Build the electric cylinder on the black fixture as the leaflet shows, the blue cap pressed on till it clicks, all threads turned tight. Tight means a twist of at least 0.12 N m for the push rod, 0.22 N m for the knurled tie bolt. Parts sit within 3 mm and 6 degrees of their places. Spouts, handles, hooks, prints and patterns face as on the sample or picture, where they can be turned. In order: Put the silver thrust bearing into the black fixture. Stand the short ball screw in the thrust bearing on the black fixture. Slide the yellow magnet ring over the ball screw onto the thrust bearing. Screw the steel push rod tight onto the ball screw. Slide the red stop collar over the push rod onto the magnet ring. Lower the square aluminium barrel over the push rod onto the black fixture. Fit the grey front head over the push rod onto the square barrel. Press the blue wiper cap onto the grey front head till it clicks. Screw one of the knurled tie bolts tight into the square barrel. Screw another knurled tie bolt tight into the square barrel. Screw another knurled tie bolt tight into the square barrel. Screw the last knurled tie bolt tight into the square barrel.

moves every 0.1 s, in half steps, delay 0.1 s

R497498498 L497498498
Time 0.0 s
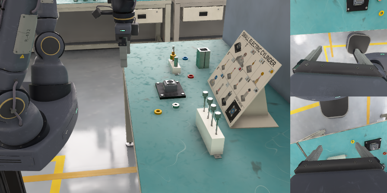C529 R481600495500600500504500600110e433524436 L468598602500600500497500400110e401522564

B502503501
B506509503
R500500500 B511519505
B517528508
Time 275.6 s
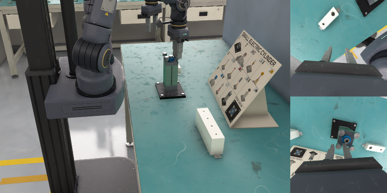C529 R532627568500600500452500588027e472525540 L506619639500600500438500422043e437522643

R500498497500390500500
R498498496500390500500e520498468
R497500498500388500500
R498500499500388500500
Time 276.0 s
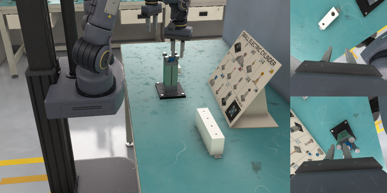C529 R532627568500600500406500534027e477524532 L506619639500600500438500422043e437522643

R498498499500388500500
R498498499502390501500e517502473
R498498499500390500500
R498500499500388500500
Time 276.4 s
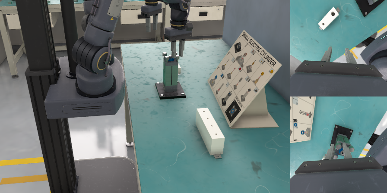C529 R532627568500600500417500445027e482525526 L506619639500600500438500422043e437522643

R498500499501388498500
R498498496501390498500
R497498498500388500500
R498498499500388500500e518508481
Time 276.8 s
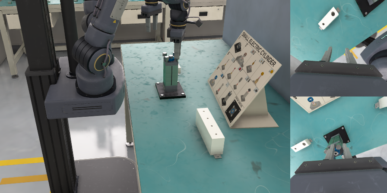C529 R532627568500600500485500401027e486526519 L506619639500600500438500422043e437522643

R498500499500394500473
R498498499500432500500
R498500499500474500500
R498500499
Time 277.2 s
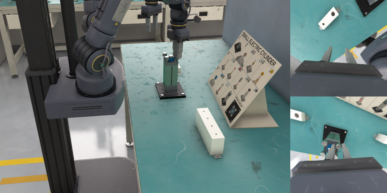C529 R532627568500600500545500411019e490527516 L506619639500600500438500422043e437522643

hold
hold
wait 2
R498500499500546500500
R498500499500592500500
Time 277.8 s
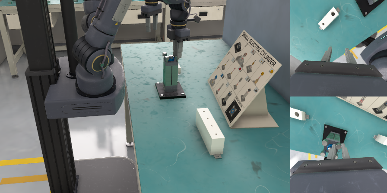C529 R532627568500600500542500409018e490527515 L506619639500600500438500422043e437522643

R498500499500610500500
R498500499500612500500e478492528
R498500499500614500500
R498500499500610500500
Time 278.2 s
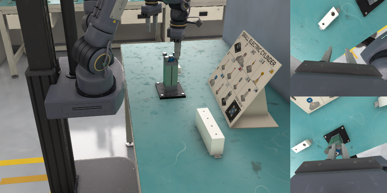C529 R532627568500600500463500407018e486526520 L506619639500600500438500422043e437522643

R498500499500612500500
R498500499500612500500e479494529
R498500499500614500500
R498500499500610500500
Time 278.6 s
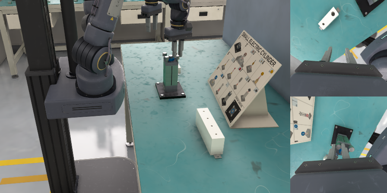C529 R532627568500600500406500465018e482525526 L506619639500600500438500422043e437522643

R498500499500612500500
R498500499500612500500e476500537
R498500499500614500500
R498500499500612500500
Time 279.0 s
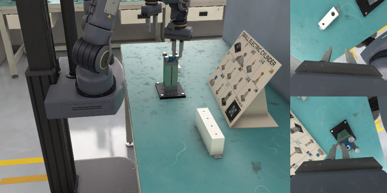C529 R532627568500600500411500546018e477524532 L506619639500600500438500422043e437522643

R498500499500610500500
R498500499500610500500e477506543
R498500499500612500500
R498500499500610500500
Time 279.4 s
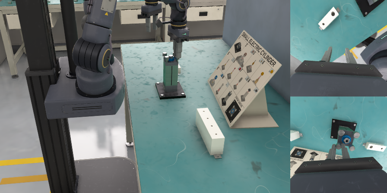C529 R532627568500600500465500594018e472525541 L506619639500600500438500422043e437522643

R498500499500612500500e476514547
R498500499500614500500
R498500499500614500500
R498500499500612500500e477524550
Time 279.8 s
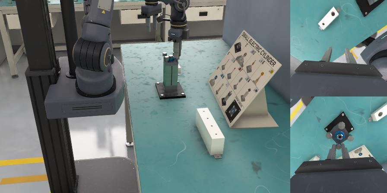C529 R532627568500600500554500584018e467528550 L506619639500600500438500422043e437522643

R498500499500612500500
R498500499500610500500
R498500499500610500500e481530550
R498500499500604500510
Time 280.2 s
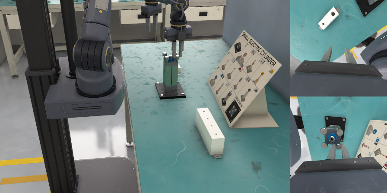C529 R532627568500600500596500527018e462533560 L506619639500600500438500422043e437522643

R498500499500568500500
R498500499500520500500
R498500499500460500500
R498498496500412500500
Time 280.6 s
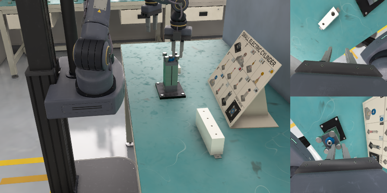C529 R532627568500600500598500482027e460537567 L506619639500600500438500422043e437522643

R498498496500390500500e518470454
R498498496500388500500
R497498498500390500500
R498498499500388500500e521478453
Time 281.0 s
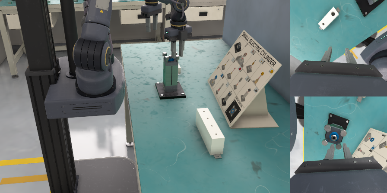C529 R532627568500600500582500557028e464531557 L506619639500600500438500422043e437522643

R500498497500386500500
R500498497500388500500
R497498498500390500500e523486457
R498500499500388500500
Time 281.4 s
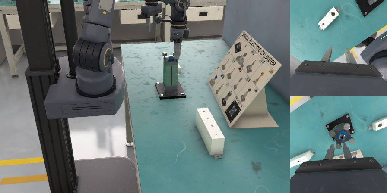C529 R532627568500600500512500599028e469527547 L506619639500600500438500422043e437522643

R498500499500390500500
R500498497502388501500
R497498498502388501500e521496463
R498498499501386498500
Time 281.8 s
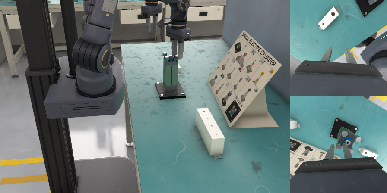C529 R532627568499600500435500576028e474525538 L506619639500600500438500422043e437522643

R498498499501390498500
R497500498500388500500
R497500498500390500500
R498498499500388500500e519502474
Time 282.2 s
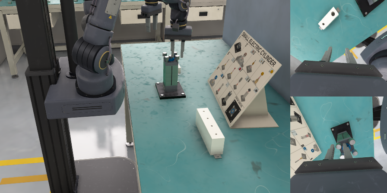C529 R532627568500600500400500503028e479524530 L506619639500600500438500422043e437522643

R500498497500390500500
R498500499500388500500
R498500499501388498500
R498498499501390498500
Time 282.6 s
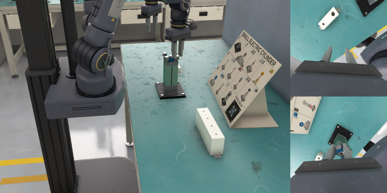C529 R532627568500600500430500429028e483525524 L506619639500600500438500422043e437522643

R497498498500388500500e518504478
R498498499500386500500
R498500499500386500500
R500500497500396500472
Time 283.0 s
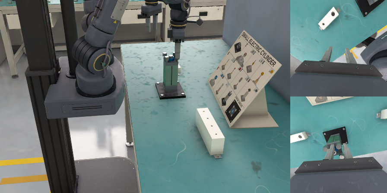C529 R532627568500600500507500400028e487526519 L506619639500600500438500422043e437522643

R498498499500434500500
R498498499501474498500
hold
hold
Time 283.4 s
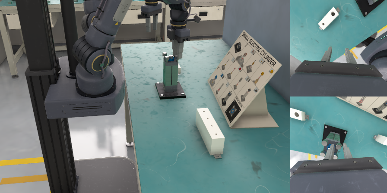C529 R532627568500600500545500411021e490527515 L506619639500600500438500422043e437522643

hold
hold
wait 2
R497500498500546500500
R497500498500592500500e483492524
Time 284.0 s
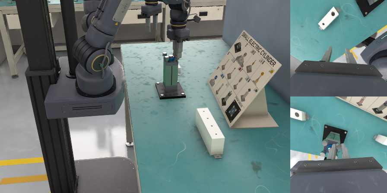C529 R532627568500600500545500411018e490527515 L506619639500600500438500422043e437522643

R497500498502610501500
R497500498502612501500
R498500499502610501500
R498500499502612501500e479496529
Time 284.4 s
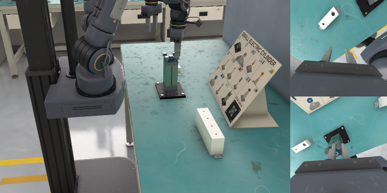C529 R532627568500600500463500407018e486526520 L506619639500600500438500422043e437522643

R498500499502614501500
R498500499500610500500
R498500499500610500500
R498500499500612500500
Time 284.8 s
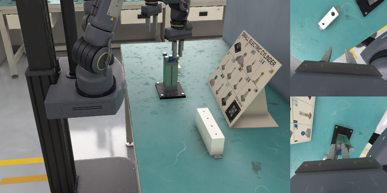C529 R532627568500600500406500465018e482525526 L506619639500600500438500422043e437522643

R498500499500610500500e478498534
R498500499500610500500
R498500499500610500500
R498500499500610500500e478502538
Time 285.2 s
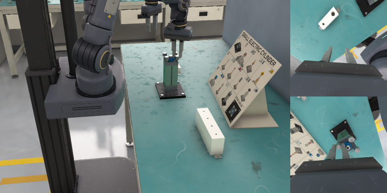C529 R532627568500600500411500546018e477524532 L506619639500600500438500422043e437522643

R498500499500612500500
R498500499500610500500
R498500499500612500500e477510543
R498500499500612500500
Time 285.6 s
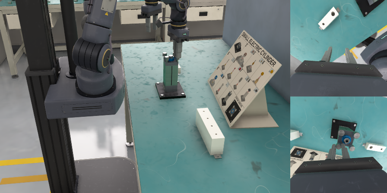C529 R532627568500600500474500596018e472525540 L506619639500600500438500422043e437522643

R498500499500612500500
R498500499500612500500e477516550
R498500499500612500500
R500500497500610500500
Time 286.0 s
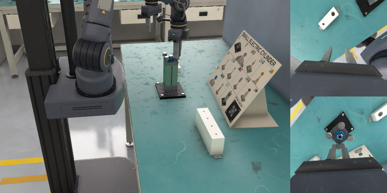C529 R532627568500600500554500584018e467528550 L506619639500600500438500422043e437522643

R500500497500610500500e478526548
R500500497500614500500
R500500497500612500500
R498500499500604500510
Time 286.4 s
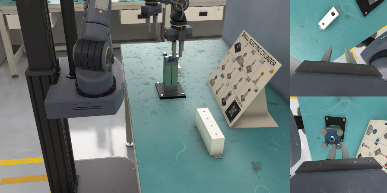C529 R532627568500600500599500517018e462533560 L506619639500600500438500422043e437523643

R498500499500568500500e488522534
R498500499500520500500
R498498499500460500500
R498498496500416500500
